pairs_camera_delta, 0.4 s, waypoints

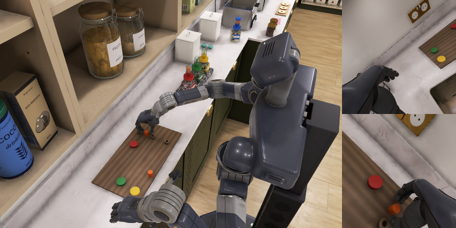R -125 84 1383, 0 74 68, -96 -18 19, 33, tips 15 22 125, 24 71 125, 6 71 125, -10 40 66, -21 39 59. L -102 314 819, 0 73 68, 90 30 -32, 96, tips 15 12 123, 21 -106 124, 4 -106 125, -13 -107 122, -28 -104 102. Base. Camera 1047, 0 -73 -68

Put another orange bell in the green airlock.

R: position x=+0 y=+2 z=+2 grip=-17 thumb thumb_x=+0 thumb_y=+9 thumb_z=+0 index index_x=+0 index_y=-9 index_z=+0 middle middle_x=+0 middle_y=-9 middle_z=+0 ring ring_x=+0 ring_y=+0 ring_z=+0 little little_x=+0 little_y=+0 little_z=-1 | L: position x=+0 y=+0 z=+0
